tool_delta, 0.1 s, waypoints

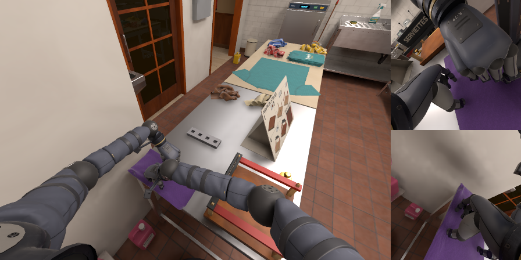R -181 680 337, 1 100 0, -84 0 54, 33, tips 15 14 125, 15 79 125, 6 44 74, -10 40 66, -22 39 59. L -119 680 427, 0 100 0, -84 1 54, 33, tips 15 -14 124, 15 -80 125, 6 -44 74, -10 -41 66, -21 -39 60. Base. Head 14 45. Camera 696, 0 71 71, 100 0 0

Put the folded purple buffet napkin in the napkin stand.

R499499500500500501495t500506500i499495500m500499501r500501499l500500500 L500500501500500499495t500494500i500505500m500500499r500500500l501500499 B500500500 E502499
